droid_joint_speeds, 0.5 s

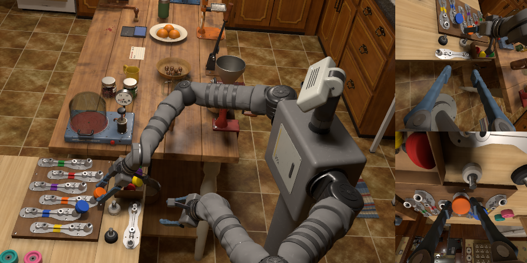R joints 78 36 -93 90 68 -81 88, 697 -205 18, 56 -12 -82, 2 99 -13, 46. L joints 103 42 -115 129 -141 42 77, 484 10 122, 41 -58 -70, -45 -80 40, 53. Camera 712 994 1346, -22 -73 -65, -97 21 9

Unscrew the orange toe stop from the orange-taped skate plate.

[0.21, -0.02, -0.30, 0.01, 0.06, 0.17, -2.13, 0.70, 0.00, 0.00, 0.00, 0.00, 0.00, 0.00, 0.00, 0.57]
